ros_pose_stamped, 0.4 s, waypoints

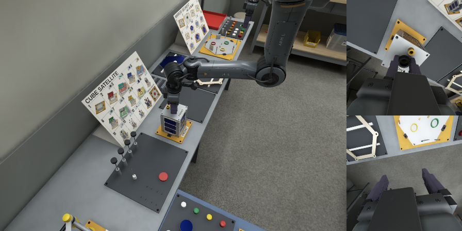R 170 -441 278, 0 0 -100, 0 -100 0, 94. L 323 312 152, -1 -1 -100, 34 -94 0, 31. Base. Camera 55 901 862, 27 -59 -76, -91 -42 0
right_pose: {position: {x: 0.1702, y: -0.4405, z: 0.2779}, orientation: {x: -1.000, y: -0.001, z: -0.001, w: 0.000}}
right_gripper: {position: 0.0940}
left_pose: {position: {x: 0.3233, y: 0.3120, z: 0.1525}, orientation: {x: 0.985, y: 0.171, z: -0.007, w: 0.003}}
left_gripper: {position: 0.0308}
base: {forward: 0.0000, left: 0.0000, turn_left: 0.000}

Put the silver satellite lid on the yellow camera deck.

right_pose: {position: {x: 0.1701, y: -0.4404, z: 0.2779}, orientation: {x: -1.000, y: -0.001, z: 0.000, w: 0.001}}
left_pose: {position: {x: 0.3228, y: 0.3119, z: 0.1450}, orientation: {x: 0.985, y: 0.171, z: -0.007, w: 0.003}}
left_gripper: {position: 0.0000}
base: {forward: 0.0000, left: -0.0002, turn_left: 0.000}
